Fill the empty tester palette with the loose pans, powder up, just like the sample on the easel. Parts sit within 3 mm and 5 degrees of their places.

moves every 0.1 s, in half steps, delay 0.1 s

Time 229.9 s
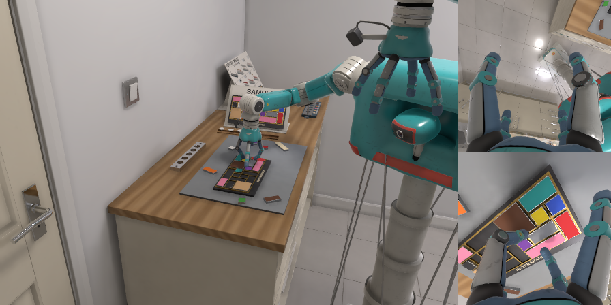C526 R525661577500600501599500488031t500478623i596500608m500523623r404500609e581609619 L576550410500600500431500572126t500573623i573500623m500427623r427500623e643523406

R566498590500474500500
R567498589500474500500e602474519
R567498589500474500500e608504499
R566498588501472498500e605524483
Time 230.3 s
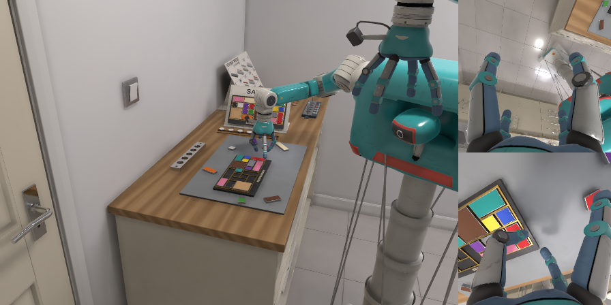C526 R538661594500600500600500505031t500478623i596500608m500523623r404500609e603602626 L576550410500600500431500572126t500573623i573500623m500427623r427500623e643523406

R566500588501472498500e598528473
R567500589501474498500e590528467
R567500586500474500500e581528462
R559504574500476500500e562520467
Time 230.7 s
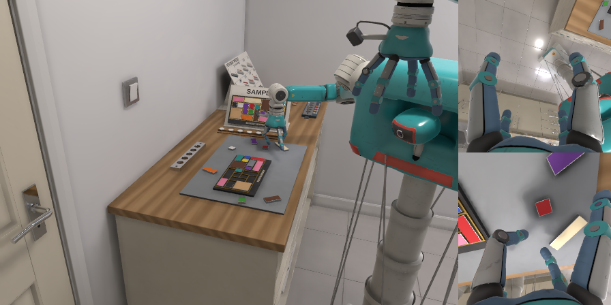C526 R554661615500600501596500526031t500478623i596500608m500523623r404500609e624607621 L576550410500600500431500572126t500573623i573500623m500427623r427500623e643523406

R545508559501480498500e543514475
R529512538503488500500e523516480
R517514521500494500500e512518484
R507510508e505512491
